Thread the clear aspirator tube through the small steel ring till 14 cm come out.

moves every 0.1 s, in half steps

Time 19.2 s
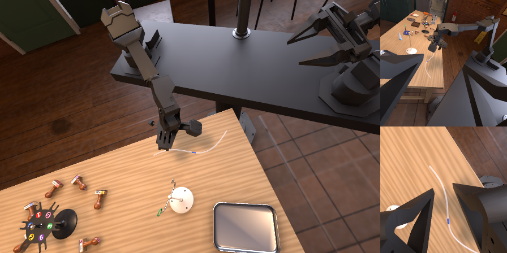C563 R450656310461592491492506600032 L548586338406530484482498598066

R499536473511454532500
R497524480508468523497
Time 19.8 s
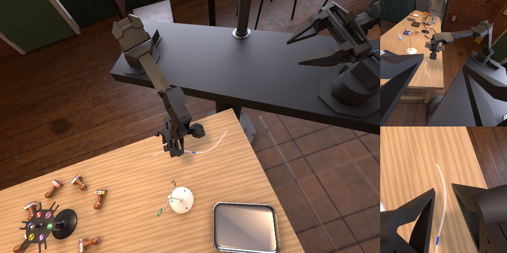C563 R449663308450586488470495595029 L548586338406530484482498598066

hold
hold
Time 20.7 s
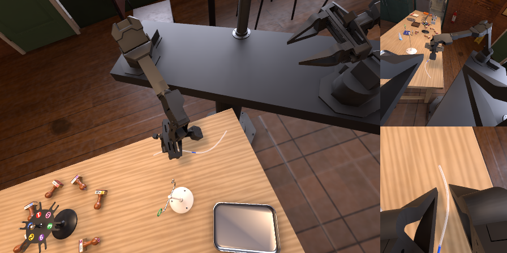C563 R446667306449585486469496595020 L548586338406530484482498598066

R488526496496500501500
R495516498
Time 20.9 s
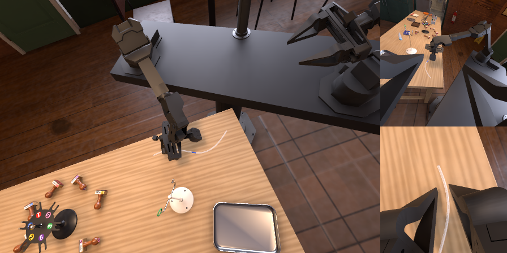C563 R445670306449585486469497595020 L548586338406530484482498598066

R499506498
R499500498
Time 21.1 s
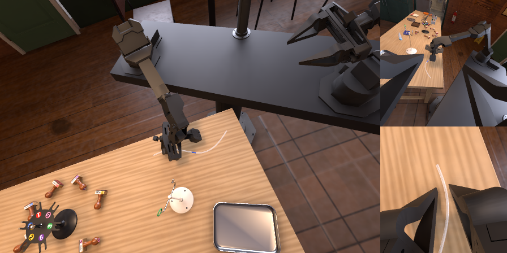C563 R444672306449585486469497595020 L548586338406530484482498598066

hold
R501494497
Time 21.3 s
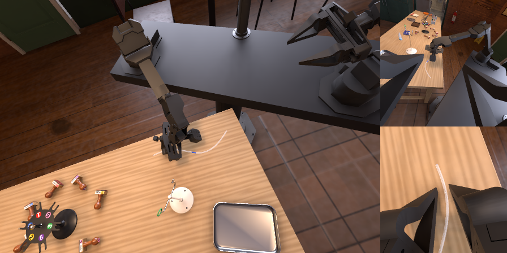C563 R444672306449585486469497595020 L548586338406530484482498598066

hold
R501496497
R503500497
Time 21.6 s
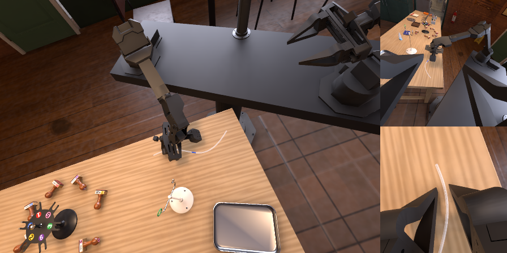C563 R444672306449585486469497595020 L548586338406530484482498598066

hold
hold
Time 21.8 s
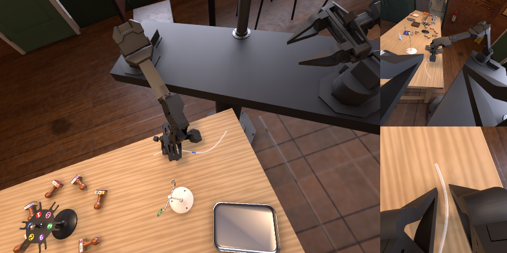C563 R444673306448585486469497595020 L548586338406530484482498598066

R502494495
hold
R502492495496498499494
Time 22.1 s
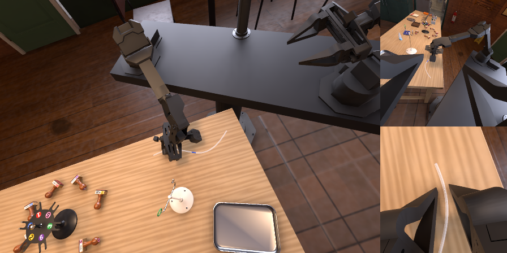C563 R444673306448584486469497595020 L548586338406530484482498598066

R506490494
R508486493
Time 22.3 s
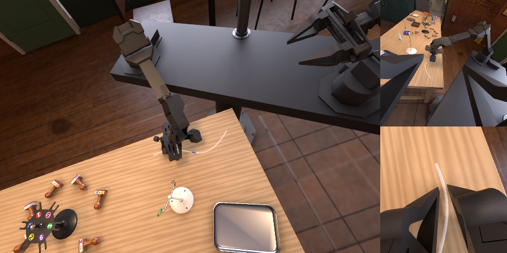C563 R444673306448584486468497595014 L548586338406530484482498598066

R510484492495500498486
hold
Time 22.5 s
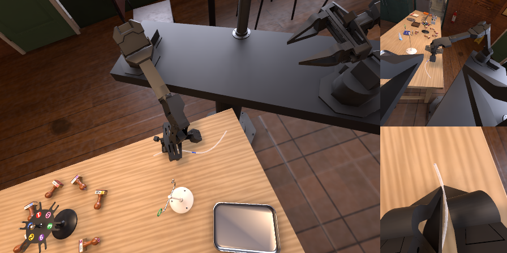C563 R445673306448584486468497595003 L548586338406530484482498598066

hold
R508484493
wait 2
R506458487490500495500
R505432483484502491500
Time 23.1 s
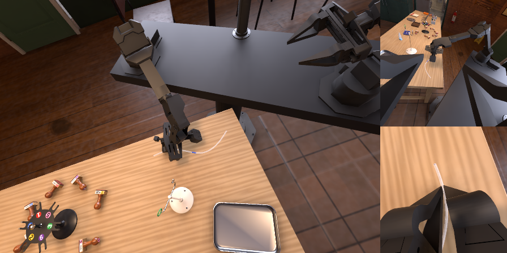C563 R445673306448584485469497595003 L548586338406530484482498598066

R506410481474516481500
R507392478462534471500
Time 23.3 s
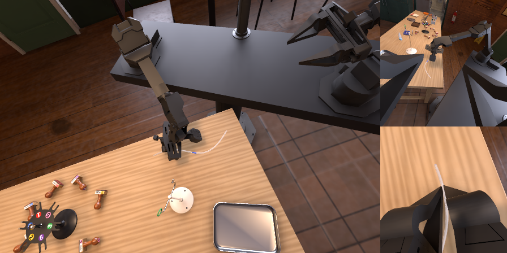C563 R445670305450585484472502596003 L548586338406530484482498598066

R507386478453556461500
R508392480448572453500
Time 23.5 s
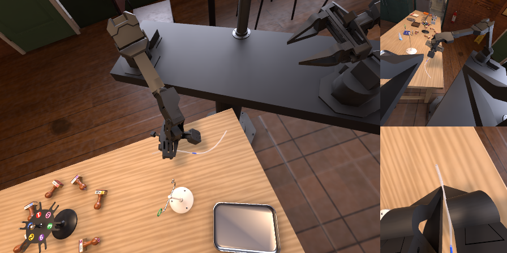C563 R445665305456588482489515598003 L548586338406530484482498598066

R508400480446580449500
R506404481447584446500
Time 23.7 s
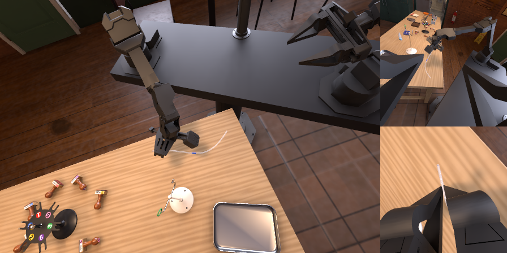C563 R446661304463591480514527595003 L548586338406530484482498598066

R506406481449586446500
R504406482453588444500 L499492498
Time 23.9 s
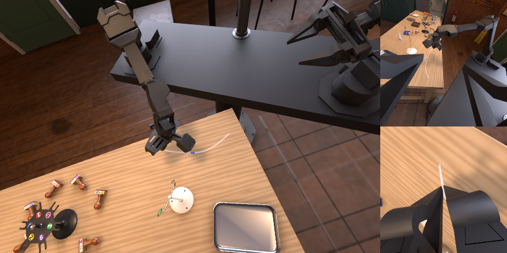C563 R446657303470593477541534585003 L548586338406530484482498598066

R506406481455588444500 L492496490500498500500
R506404481458588445500 L481502477496496495495
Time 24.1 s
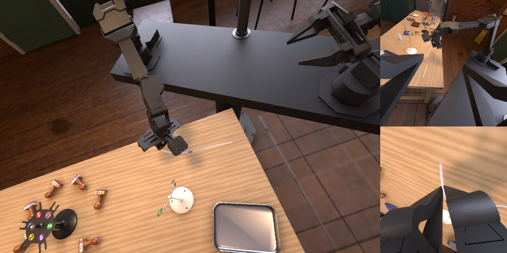C563 R447654302477594475565534568003 L548587337406531484482498598066

R505404479461588444500 L465512453489494487500
R505402479463590441500 L450518430483492481491
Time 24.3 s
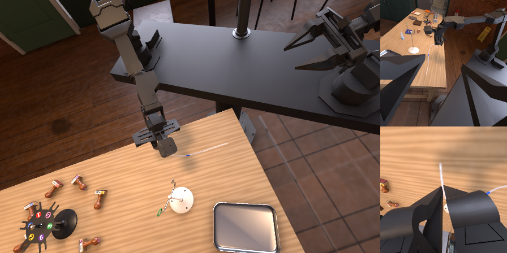C563 R447650301483594472584529546003 L545589334408534481481502598057

R505402477466590440500 L434526408476492474500
R505404477468590439500 L422534392474492469495
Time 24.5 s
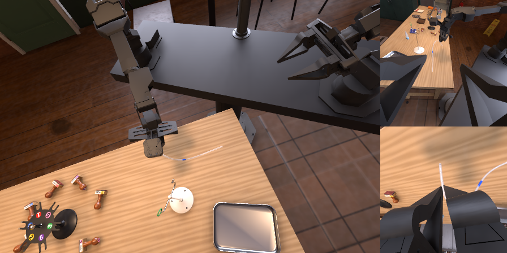C563 R448647300490594469596517521003 L540592327411540477479510597052

R504404475470588438500 L414538381472498467500
R502406474472588438500 L412542376470502468495
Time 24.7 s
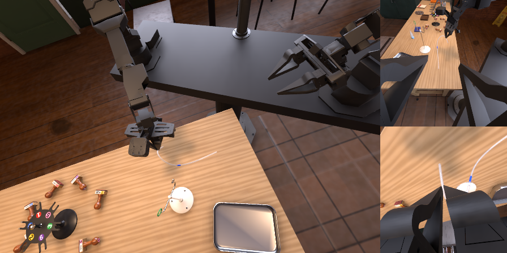C563 R448643298496594465600503496003 L534595318416546473481520596047

R502404474475588435500 L407540373471506470500
R503404472477588434500 L402538371472508474495
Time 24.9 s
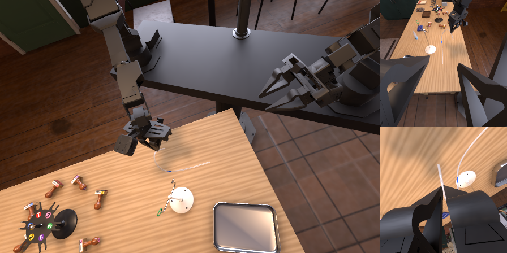C563 R449640296502592462595486471003 L527600308419552471485529594042

R503404472481588433500 L399534368471512476500
R505402473483586432500 L397532368469516479495
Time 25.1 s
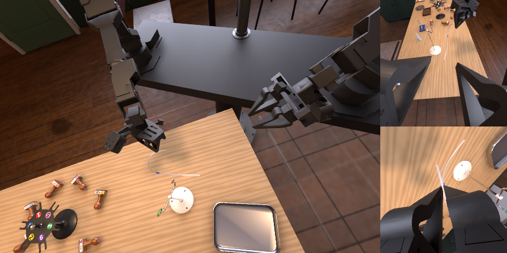C563 R449637294508590458581470449003 L519603298422555470491538592037

R505400471484586429500 L394528372469518483500
R504396469483584427500 L390528377468522486496
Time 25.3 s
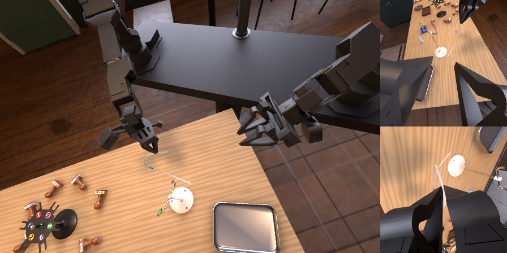C563 R450634292513588454559456432003 L511607289424557470499546589033

R503394467485584427500 L386528385466524488500
R501400466489582425500 L383530395465526491496
